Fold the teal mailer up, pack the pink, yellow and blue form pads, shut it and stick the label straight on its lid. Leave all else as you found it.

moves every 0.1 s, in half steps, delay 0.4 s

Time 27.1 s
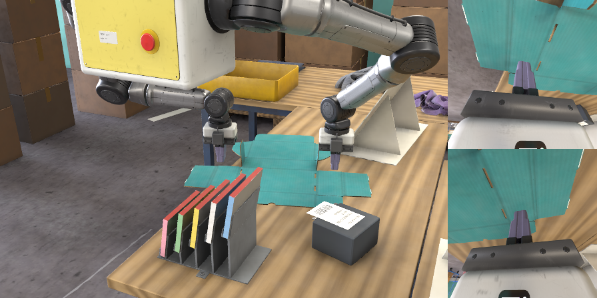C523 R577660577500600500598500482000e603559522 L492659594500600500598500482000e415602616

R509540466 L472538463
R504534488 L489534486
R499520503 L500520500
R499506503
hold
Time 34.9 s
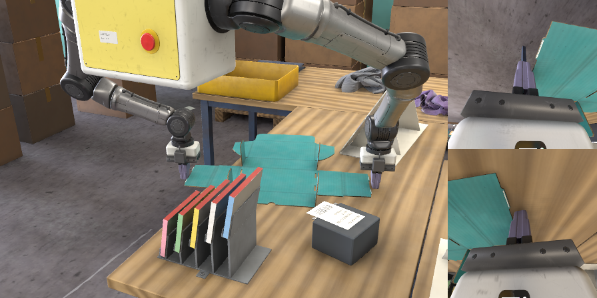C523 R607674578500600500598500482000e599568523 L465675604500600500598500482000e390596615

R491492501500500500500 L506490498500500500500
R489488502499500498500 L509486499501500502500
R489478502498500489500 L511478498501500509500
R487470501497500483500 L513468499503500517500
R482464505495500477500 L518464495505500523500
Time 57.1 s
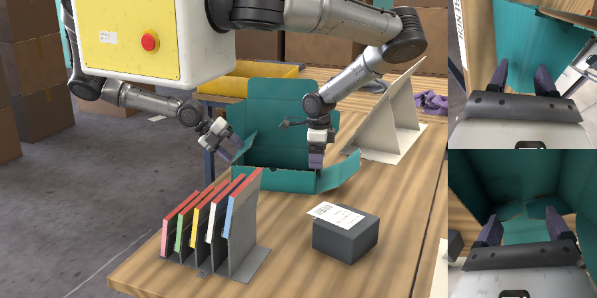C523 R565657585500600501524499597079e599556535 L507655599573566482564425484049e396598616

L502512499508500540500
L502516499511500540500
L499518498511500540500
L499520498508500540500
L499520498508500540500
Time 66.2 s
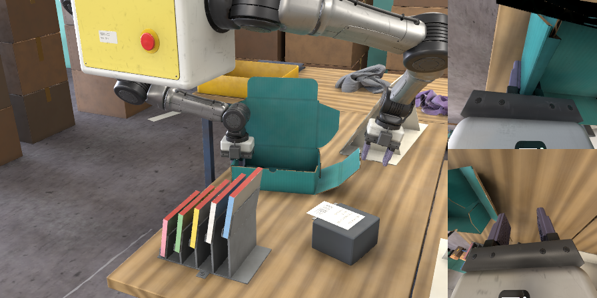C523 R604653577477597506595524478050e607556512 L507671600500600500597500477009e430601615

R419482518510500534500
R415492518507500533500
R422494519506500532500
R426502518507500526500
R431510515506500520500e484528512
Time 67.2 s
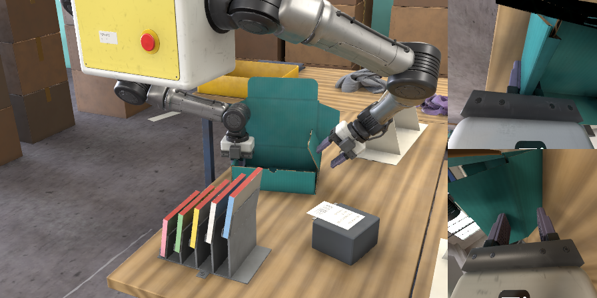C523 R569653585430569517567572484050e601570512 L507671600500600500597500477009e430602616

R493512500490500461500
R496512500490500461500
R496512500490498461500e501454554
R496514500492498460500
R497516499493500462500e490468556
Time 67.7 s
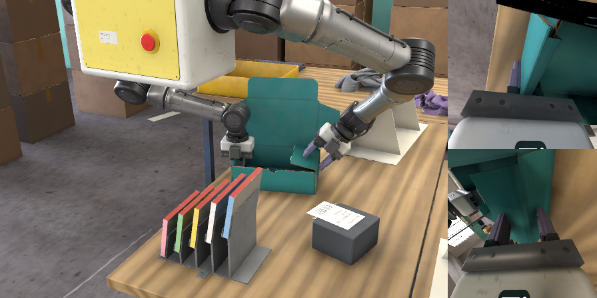C523 R561657586441579514577561482050e600569517 L507671600500600500597500477009e430602616

R499520498491500463500e486490542
R499520498490500461500e483506532
R499520498490500461500e479516530
R502520499491500463500
R506522498491500463500
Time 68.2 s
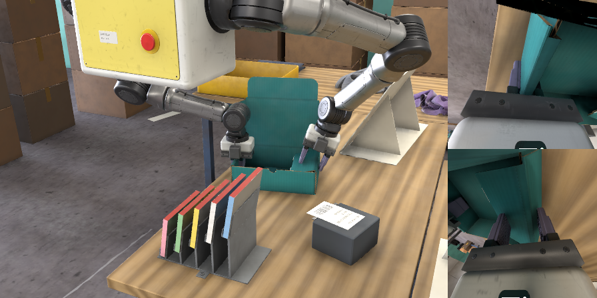C523 R560660587470595507593530478050e600559529 L507671600500600500597500477009e430602616

R511524498493500462500e473522532
R512524497492500460500e470534524
R513524494491500463500
R510514496495500477500
R503506498
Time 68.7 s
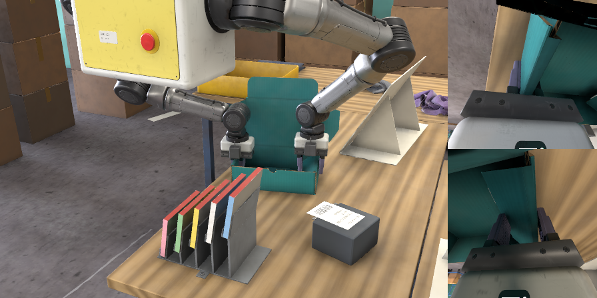C523 R561665587504600499597496477050e594562538 L507671600500600500597500477009e430601616

R502504499499500498497
R499502498498500501496
R499502498498498501509
hold
R499502498500500500500
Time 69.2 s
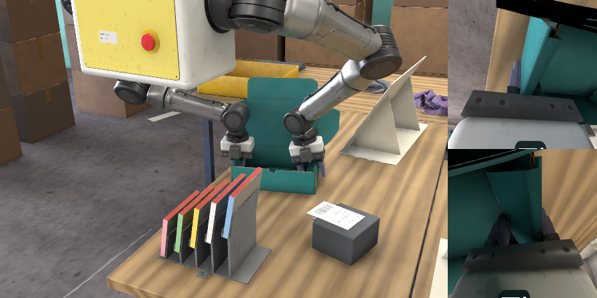C523 R563669586525597495594475477051e589567543 L507671600500600500597500477009e430602616

hold
hold
hold
hold
R506500498500498500493
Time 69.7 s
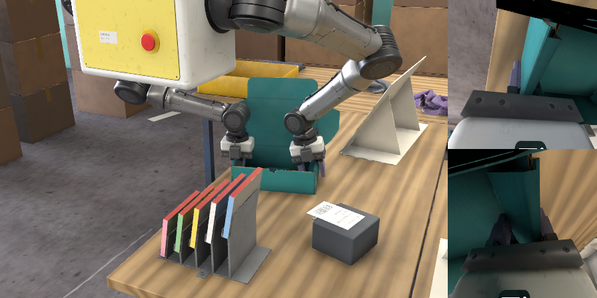C523 R563669586524597494594475477050e589567543 L507671600500600500597500477009e430602616

R512498497
R516496495
R516496495
hold
R508500497499500498493
hold
R508500497499500498493
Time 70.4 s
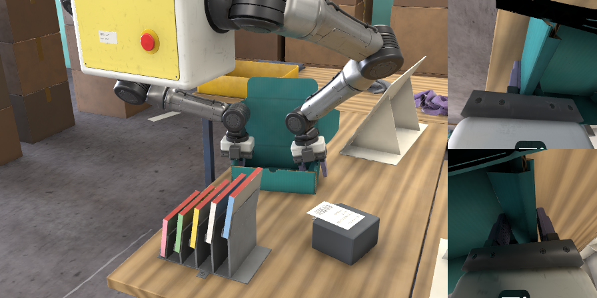C523 R565668586524597495594475478050e590567542 L507671600501600500597499477009e430602616

hold
R506502498499500498493
R504500500502500506500
R500500500504500514493
R497500499506500520500
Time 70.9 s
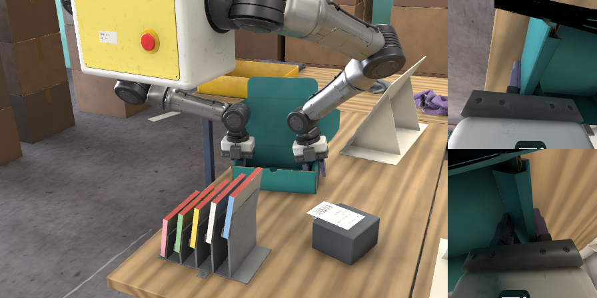C523 R565668585523597495595476478034e590566541 L507671599501600500597499477009e430602615

R497500499504500521493
R496500500504500521500
R496502500505500518493
R496502500
R497502499501500502496
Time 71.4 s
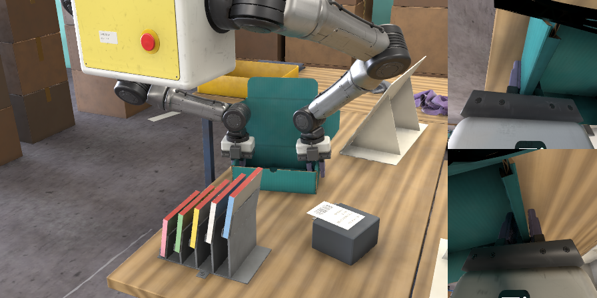C523 R566668585513599497596486477022e593566538 L507671599501600500597499477009e430602615

hold
R496500500500498500497
hold
R496500500500500500497
R496502500
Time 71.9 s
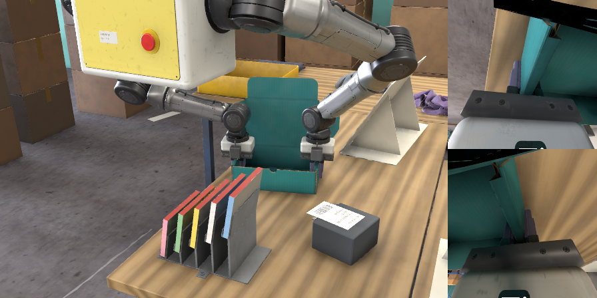C523 R565668585501600500597499477010e595566534 L507671600501600500597499477009e430602615

R496510500
R496520500
R496528500e488514510
R496538500
R496544500500498500508
R494548499
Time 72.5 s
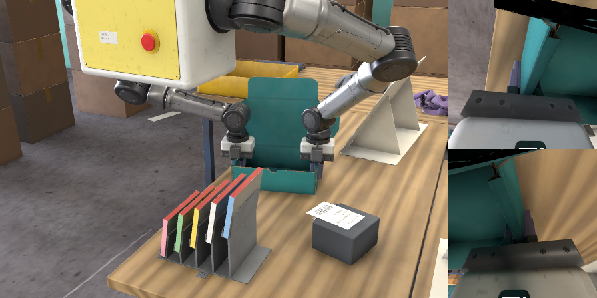C523 R565668585501600500597499477009e595566534 L507671600500600500597500477009e430602616

hold
hold
hold
hold
hold
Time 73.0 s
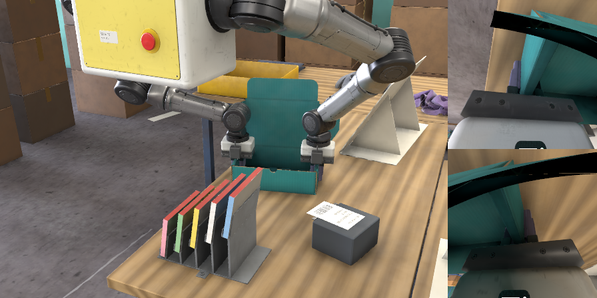C523 R566671586501600501597500477010e594567535 L507671600501600500597500477009e430601615

R494520494497500499513 L496506498500500500517
R495508496
R495506496 L496504500
R493504497
R493498497 L496496500
R493484497 L496482500
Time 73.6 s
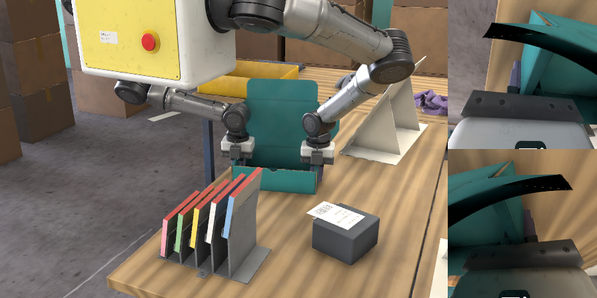C523 R566671586501600501597499477009e594568535 L507671600501600500597500477009e430602615

R499456498 L497454499e498482520
R504430502 L501430502
R504418502e526444493 L502418503
R503420498 L497422495
R524424482 L483426473
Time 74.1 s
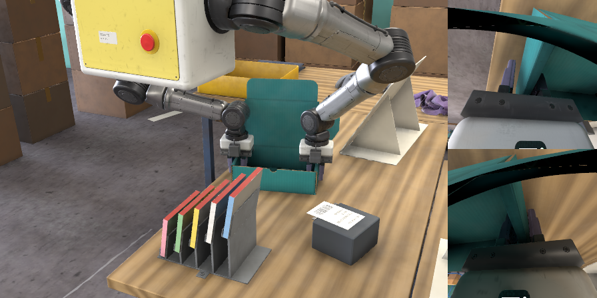C523 R564669585501600500597499477022e594567534 L506668599500600500597500477026e429601616

R551432468 L470432448
R569442456 L458442430
R568452455 L455452429e486506497
R544472472 L469472455
R515492490 L489492483
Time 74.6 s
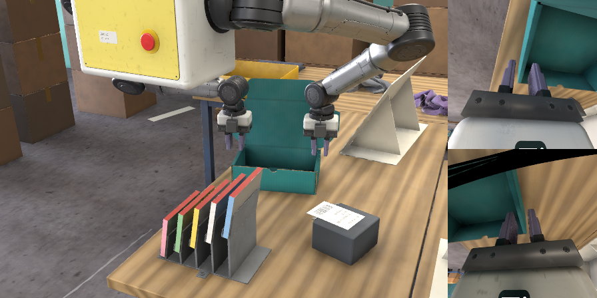C523 R568648583501600500597499477022e602554530 L504647596501600500597499477026e427596622

L497502499
hold
hold
hold
L501502502
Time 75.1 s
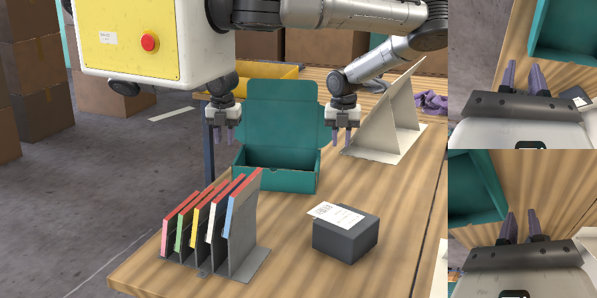C523 R580639576501600500597499477022e608545516 L497639585501600500597499477026e424597622

R500500500 L503502501
hold
hold
hold
B499500499
B494500491
